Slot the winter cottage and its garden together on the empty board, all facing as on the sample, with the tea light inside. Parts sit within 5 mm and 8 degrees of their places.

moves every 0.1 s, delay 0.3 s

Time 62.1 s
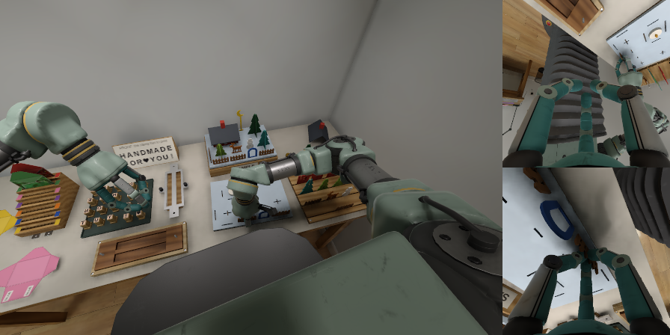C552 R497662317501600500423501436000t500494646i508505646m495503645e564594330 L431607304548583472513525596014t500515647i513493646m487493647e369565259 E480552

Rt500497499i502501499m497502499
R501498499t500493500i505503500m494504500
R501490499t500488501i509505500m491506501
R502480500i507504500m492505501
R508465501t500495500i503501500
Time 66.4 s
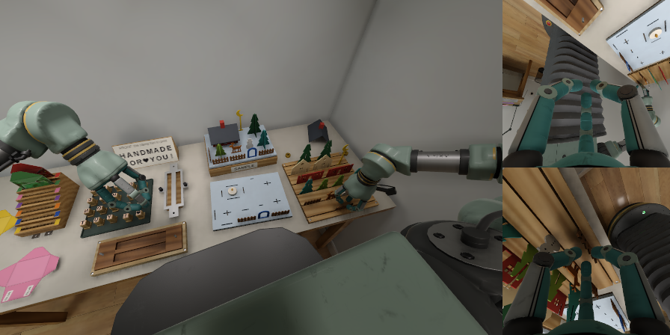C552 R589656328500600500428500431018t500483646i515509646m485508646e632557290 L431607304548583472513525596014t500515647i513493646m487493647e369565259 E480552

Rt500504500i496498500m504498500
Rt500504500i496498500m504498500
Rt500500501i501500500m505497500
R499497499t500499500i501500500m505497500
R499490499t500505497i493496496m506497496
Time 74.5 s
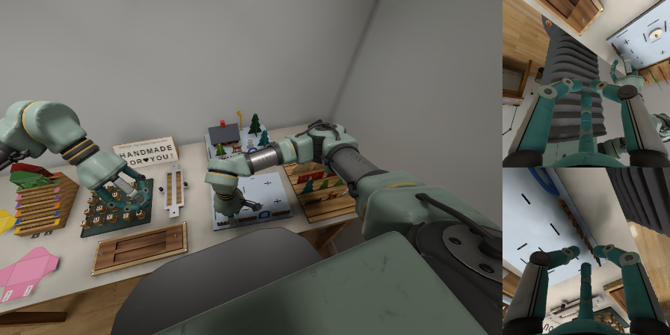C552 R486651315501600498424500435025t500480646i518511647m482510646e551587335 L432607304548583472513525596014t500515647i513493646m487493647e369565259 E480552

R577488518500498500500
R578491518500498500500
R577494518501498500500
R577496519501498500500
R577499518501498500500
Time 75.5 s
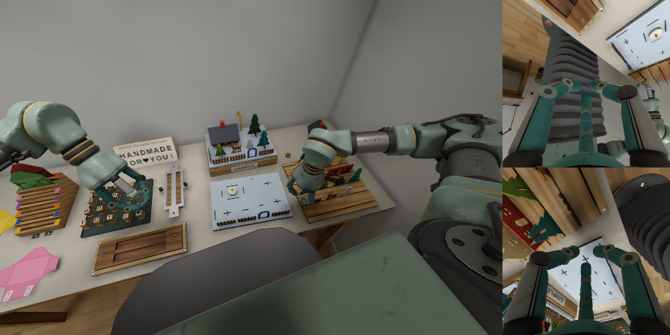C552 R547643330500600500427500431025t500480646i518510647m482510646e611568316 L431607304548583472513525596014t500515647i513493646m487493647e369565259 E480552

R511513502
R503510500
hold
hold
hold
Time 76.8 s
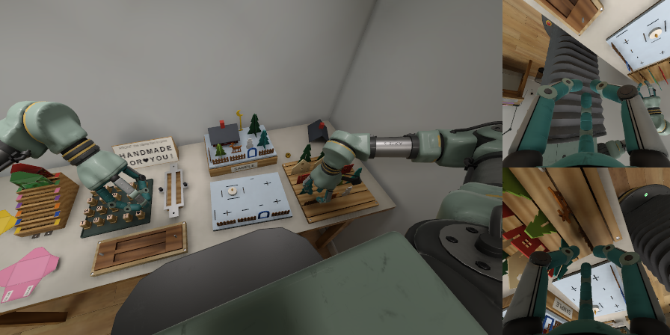C552 R560648334500600500428500430025t500480646i518510647m482510646e621565307 L431607304548583472513525596014t500515647i513493646m487493647e369565259 E480552

R500507498e496502504
R500516498t500504500i496498500m503499500e494504506
R500527499i496497500m504498500
R500531499t500504500i496497500
R500529499t500504500i495497500m504498500
R500522498500500499500t500504500i495497500m504498500
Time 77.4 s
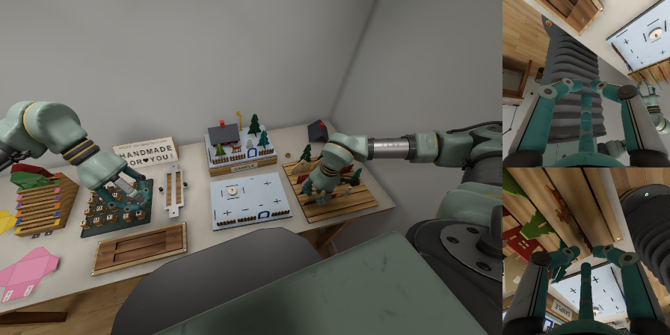C552 R560652334500600500428500430022t500482646i516510647m483509646e620565307 L431607304548583472513525596014t500515647i513493646m487493647e369565259 E480552

R500512498t500504500i495497500m504498500
Rt500504500i495497500m504498500
R500501499t500504500i495497499m504498500
Rt500499500i499500499m504498500
Rm505497500
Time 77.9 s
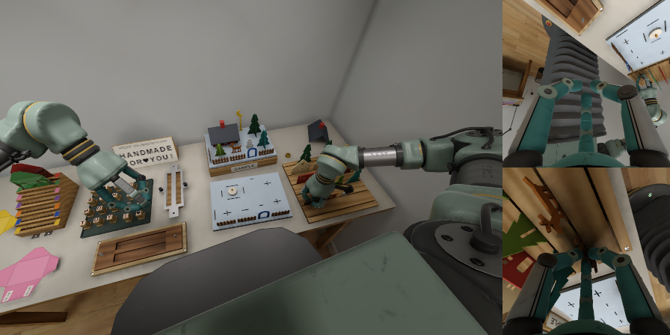C552 R560662333500600500428500430008t500488646i510506647m489506647e617570309 L431607304548583472513525596014t500515647i513493646m487493647e369565259 E480552

R500498499m506497500
R500491499t500501500i497499499m502499499
R499481499500499500500t500510495i487492492m512494491
R493469498500495500500t500518490i476487483m522489482
R484460497499489500500t500522486i471484476m527486476
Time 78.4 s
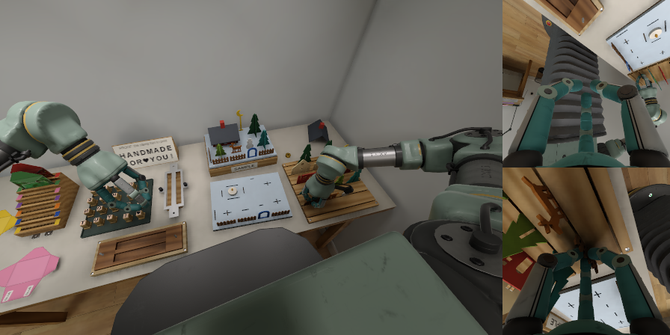C552 R560662334500600500428500430006t500487647i510506647m492503648e617570309 L431607304548583472513525596014t500515647i513493647m487493647e369565259 E480552

R468457495498483500500m526487479
R451458493498477499500t500519488i472485478
R437464491497472498500
R428471489497469498500e439499551
R423478488497467498500
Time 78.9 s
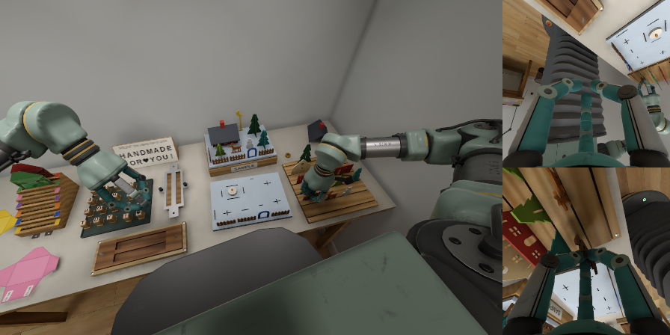C552 R554649333500600499438499422000t500492644i508504646m494501645e617566311 L431607304548583472513525596014t500515647i513493646m487493647e368565259 E480552

R421483488497466498500
R421488487497465497500
R421492488498464497500
R421497487498464497500
R420500488499464497500
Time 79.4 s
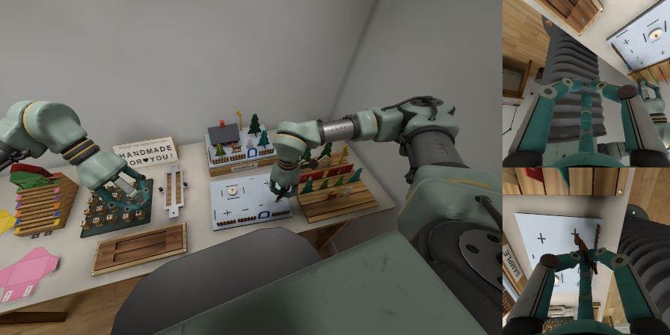C552 R524638329505600496478497403000t500492645i508504646m494501645e594566329 L431607304548583472513526596014t500515647i513493646m487493647e369565259 E480552

R420505487499465497500
R421509487499466497500
R423515487500468497500
R429520488500471497500
R442526490501476498500
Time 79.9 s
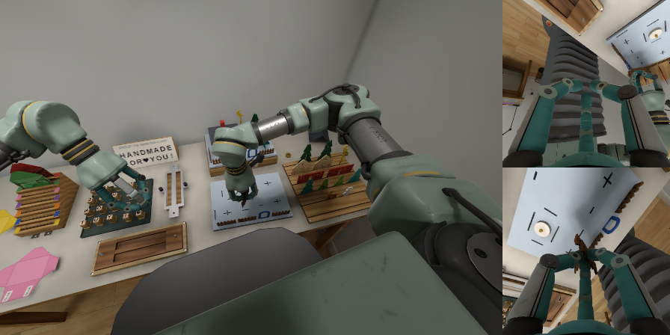C552 R492638325512599497528494404000t500492645i508504646m494501645e556565341 L431607304548583472513525596014t500515647i513493646m487493647e369565259 E480552

R458531493500481499500
R476535495500488500500
R490534498500493500500
R498527499
R501518500
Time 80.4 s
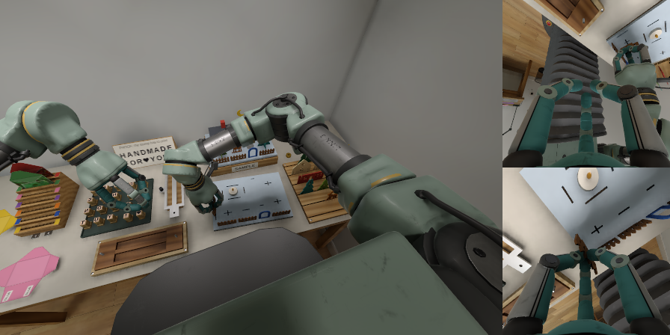C552 R467649321517599502561491421000t500492645i508504646m494501645e524568337 L432607304548583472513525596014t500515647i513493646m487493647e370565259 E480552

R501509499
hold
R501500499
hold
hold
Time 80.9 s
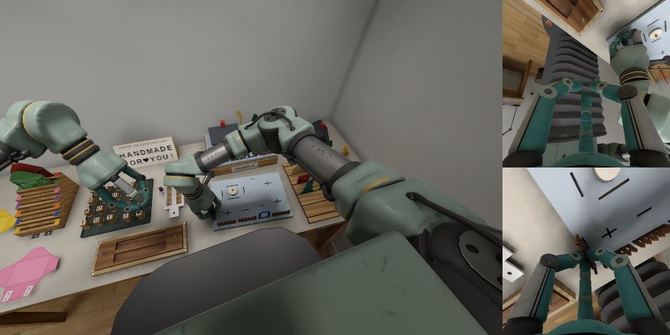C552 R465658321517599502564491424000t500492645i508504646m494501645e519574334 L432607304548583472513525596014t500515647i513493646m487493647e369565259 E480552

hold
hold
hold
R503499500
hold
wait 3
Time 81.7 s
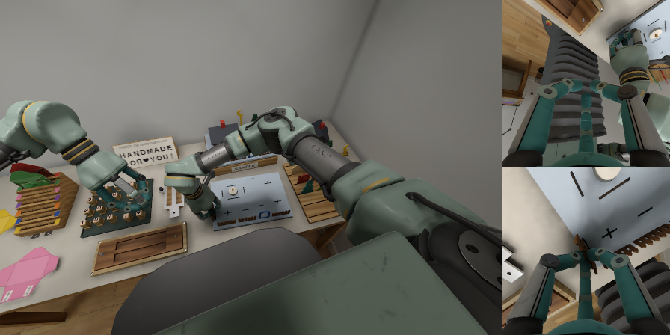C552 R465658321516599503564491423000t500492645i508504646m494501645e519575334 L432607304548583472513525596014t500515647i513493646m487493647e369565259 E480552

R502500499501499501500
R502502498502498502500
R503504497502497503500
R503504497502497503500
R503504498
R501502499
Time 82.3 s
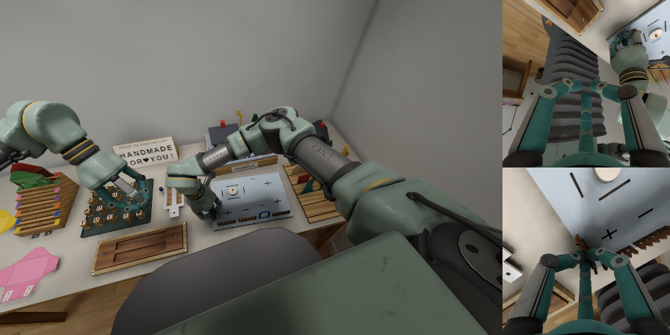C552 R465659321515599504565493424000t500492645i508504646m494501645e520575334 L432607304548583472513525596014t500515647i513493646m487493647e369565259 E480552

R499501499
R497500498
R497500498
R498500498500500501500
R499499499499500502500
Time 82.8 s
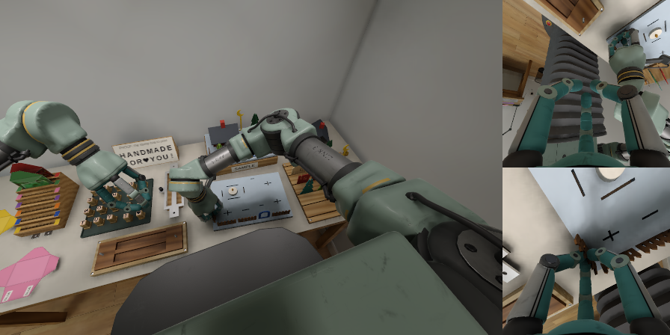C552 R465661321513599506567495426000t500492645i508504646m495501645e521576334 L432607304548583472513525596014t500515647i513493646m487493647e369565259 E480552

R501499499499500504500
R503499500499500506500
R506500500499500508500
R507500500498500510500
R507502500498500509500i473485479
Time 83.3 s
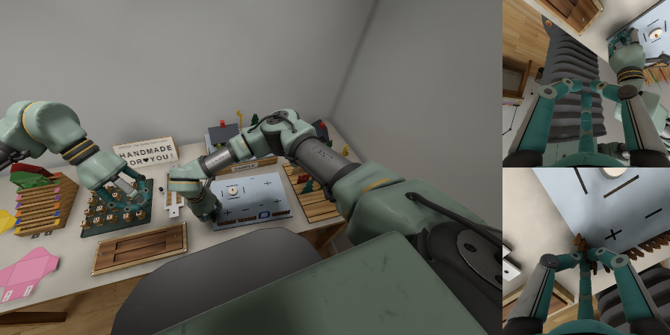C552 R465661320511599505567496426000t500492645i508504646m495501645e521576334 L432607304548583472513525596014t500515647i513493646m487493647e369565259 E480552

R505503500499500507500m526487479
Rm525487479
hold
hold
R501500499t500516490i476486483m522489483
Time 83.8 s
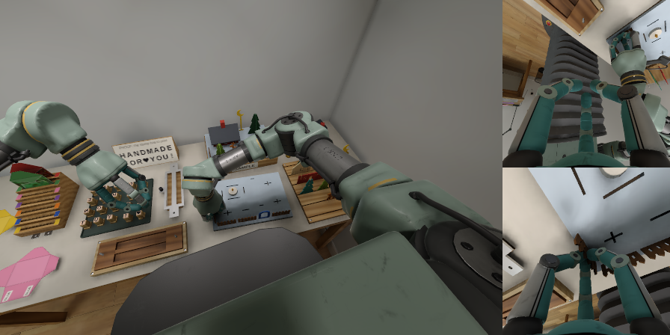C552 R466662321500600503567502426000t500492645i508504646m495501645e530579335 L431607304548583472513525596014t500515647i513493646m487493647e369565259 E480552

Rt500507496i489494494m510495494
Rt500499500i500501500m499500500
Rt500498500i501501500m498501500
Rt500497500i502501500m498502500
Rt500497500i503501500m497502500
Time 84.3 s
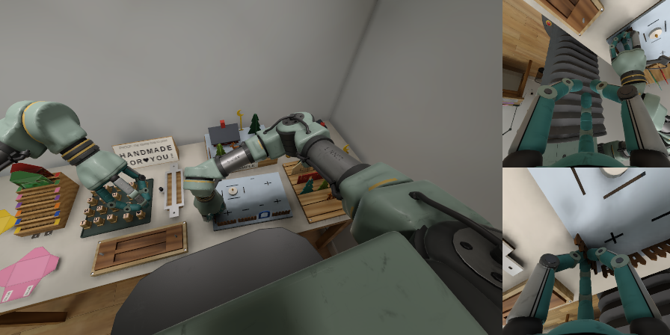C552 R466662321500600503567503426000t500491645i508505646m494501645e531580336 L431607304548583472513525596014t500515647i513493646m487493647e369565259 E480552

R502492499t500491501i508504500m490507501
R502483499i507504500m490507501
R504471500500499500500t500494501m493506501
R508463501499498500500
R521459503499496500500
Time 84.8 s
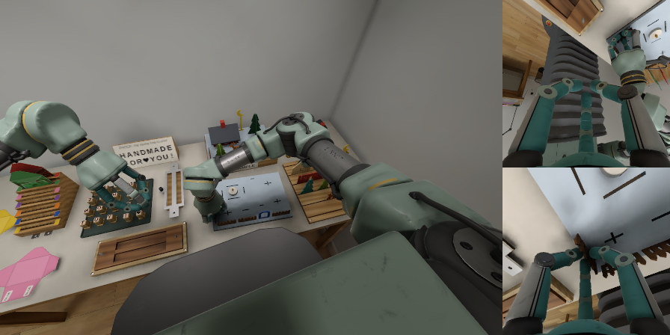C552 R466661320500600503567503426015t500484646i514508646m487505646e531580335 L432607304548583472513525596014t500515647i513493646m487493647e369565259 E480552

R535458506499495500500
R552462508499493500500
R565467510499492500500
R573474511499490500500
R577479512499490500500
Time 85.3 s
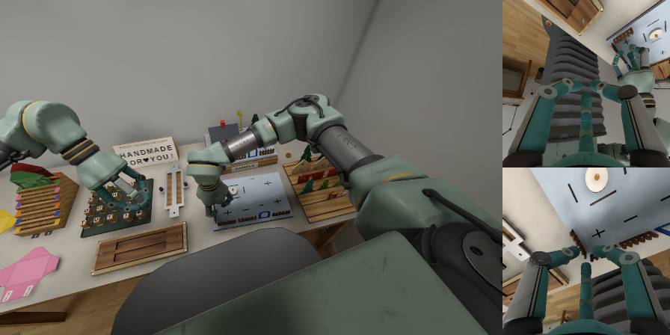C552 R473647322499600503570502429024t500480646i518510647m483510646e537570339 L432607304548583472513525596014t500515647i513493646m487493647e370565259 E480552

R577484512499489500500
R578487512499489499500
R578490512499488499500
R578492512499488499500t500499500
R578494512498488499500
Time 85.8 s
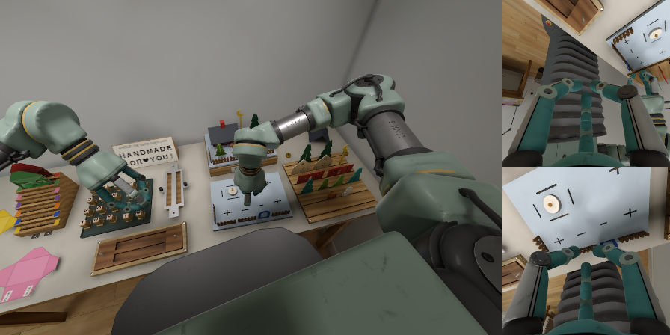C552 R503637327498600501579502439024t500480646i518510647m483510647e566559341 L431607304548583472513525596014t500515647i513493646m487493647e369565259 E480552

R578496512499489499500e570485462
R578498512499489499500
R578500512499489499500
R578502512499489499500
R577505512499489499500
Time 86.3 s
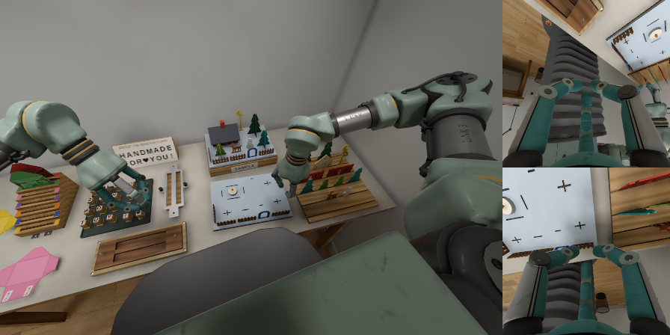C552 R535635332499600499588500453025t500479646i518510647m483510647e598552328 L431606304548583472513525596014t500515647i513493646m487493647e369565259 E480552

R574508511499490499500
R569511510499491499500
R556514508500493499500
R542517506500495499500
R524519503
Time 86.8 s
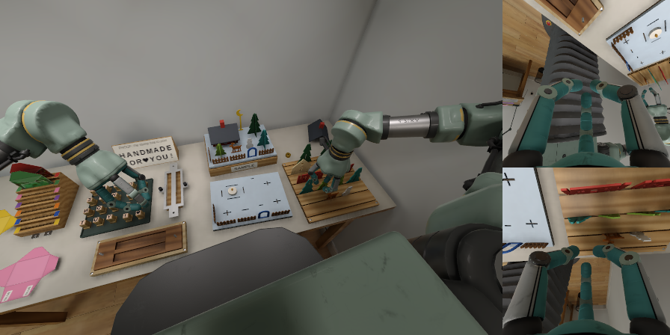C552 R566637337500600497594499467025t500479646i518510647m483510647e621551308 L431606304548583472513525596014t500515647i513493646m487493647e369564259 E480552

R511518501500498499500
R503512500
R500505499
hold
hold
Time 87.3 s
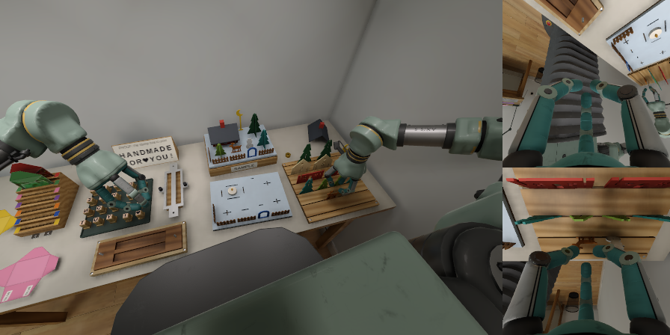C552 R580644339501600497596499472025t500479646i518510647m483510647e627553299 L431606304548583472513525596014t500515647i513493646m487493647e368564259 E480552

hold
hold
R498498499
R497498499
hold
hold
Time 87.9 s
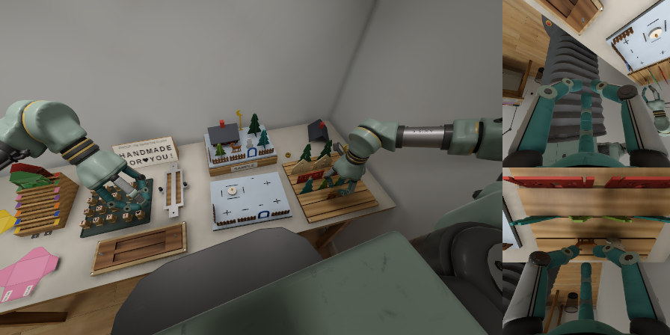C552 R580645339501600497596498473025t500479646i518510647m483510647e627554300 L431606304548583472513525596014t500515647i513493646m487493647e369564259 E480552

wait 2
R500503499
R500510499
R500519499
R500525498t500503500i496498500m504498500
R500526498t500504500
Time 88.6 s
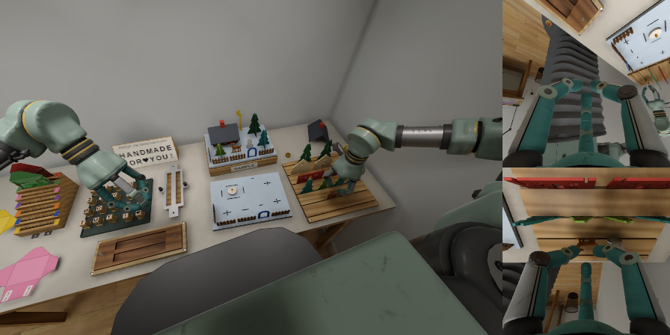C552 R580645339501600497596498473025t500479646i518510647m483510647e627554300 L431606304548583472513525596014t500515647i513493646m487493647e369564259 E480552

R500524498t500504500i496498500m504498500
R500519498t500504500i495498500m504498500
R500513498t500504500i496498500m504498500
R499507498t500504500i495497500m504497500
Rt500504500i495497500m505497500
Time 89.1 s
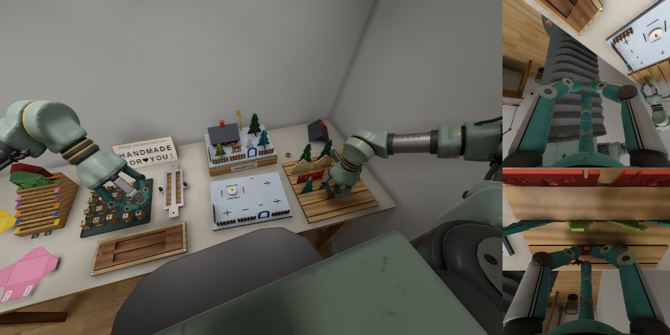C552 R580655339501600497596498473018t500483646i515508647m486508647e624556304 L431606304548583472513525596014t500515647i513493646m487493647e369564259 E480552

Rt500504500i495497500m505497500
Rt500504500i499500499m501500499
Rt500505500m500500499
R500497499t500505500i500501499
R500490499t500504498i492496497m509494496
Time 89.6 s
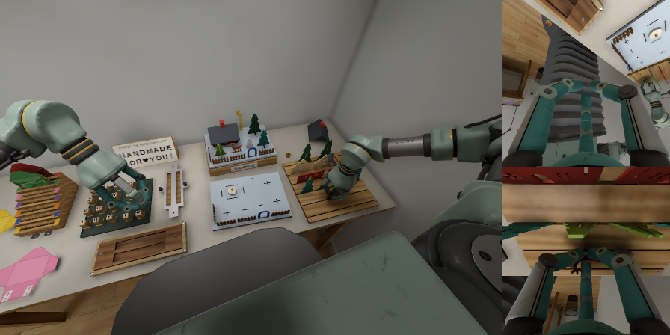C552 R580659339501600497596498473006t500488647i509505647m491505648e623557305 L431606304548583472513525596014t500515647i513493646m487493647e369564259 E480552

R499482499t500511493i482490489m521488487
R492474498t500518486i473485479m529483477
R482471497499501500500t500520486i473486479m530483476
R463471495498501500500t500520486i474488479
R445474493497501500500t500520487i474487479m528484477
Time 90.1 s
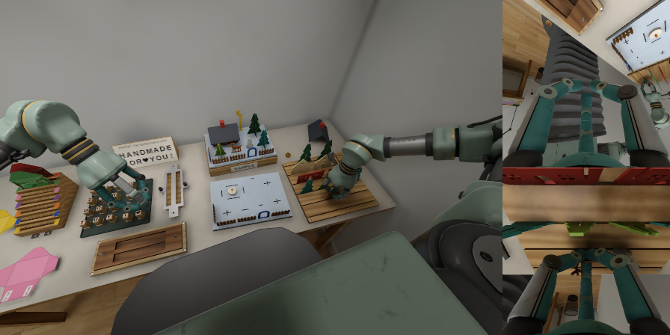C552 R580657339501600497596498473001t500492646i507503646m491505647e624557304 L431606304548583472513525596014t500515647i513493646m487493647e369564259 E480552

R430478491497501499500
R422483490497502499500e453498550
R419488488496502499500e442502553
R418492488496502499500e435503552
R418496488496502499500
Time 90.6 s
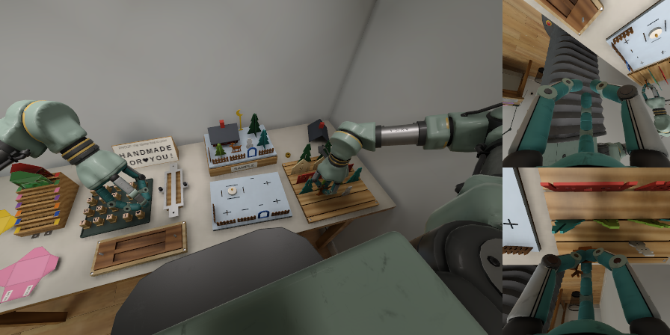C552 R564646338501600495596498472000t500493645i506502645m492505646e619555311 L431606304548583472513525596014t500515647i513493646m487493647e368564259 E480552

R418499488496502500500
R418502488496502500500
R419505488497502500500
R423510489497502500500
R430514490
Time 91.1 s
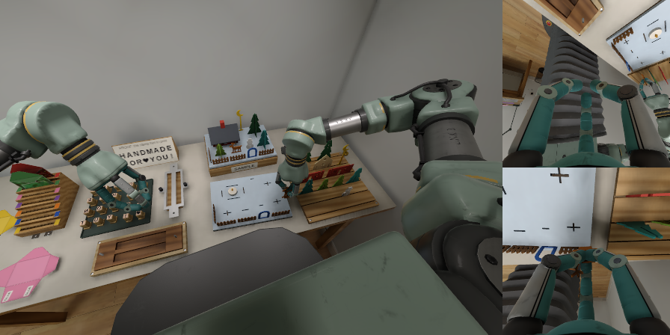C552 R531644333503599489595494469000t500493645i506502645m492505646e594557331 L431607304548583472513525596014t500515647i513493646m487493647e369565259 E480552

R446519492498501500500
R462521494
R480521497499501500500
R492518498
R499512499
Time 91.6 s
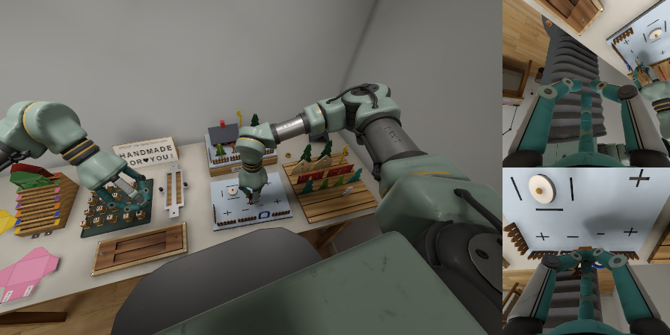C552 R501648329503599485594492467000t500493645i506502645m492505646e565565340 L431607304548583472513525596014t500515647i513493646m487493647e369565259 E480552

hold
hold
hold
hold
hold
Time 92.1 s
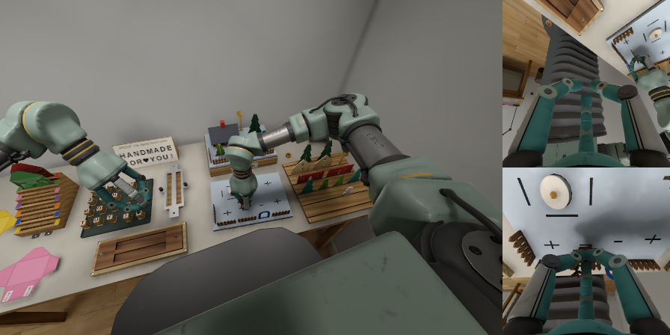C552 R495655329503599484594491467000t500493645i506502645m492505646e558570340 L431607304548583472513525596014t500515647i513493646m487493647e369565259 E480552

R502499499
hold
R503499499
hold
hold
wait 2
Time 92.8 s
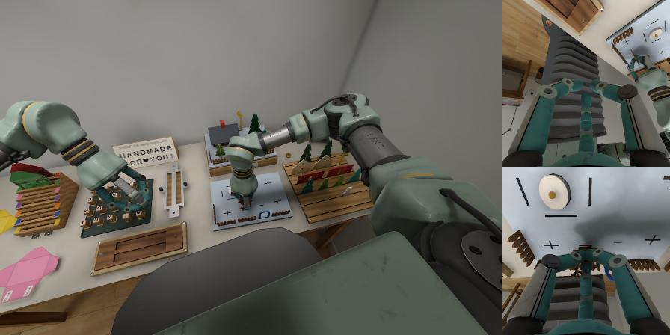C552 R496656329503599484594492467000t500493645i506502645m492505646e559570340 L431607304548583472513525596014t500515647i513493646m487493647e369565259 E480552

R500501499500501499500
R500503498500503497500
R499505497499503496500
R500505497
R500504499
R500502502
R500501503
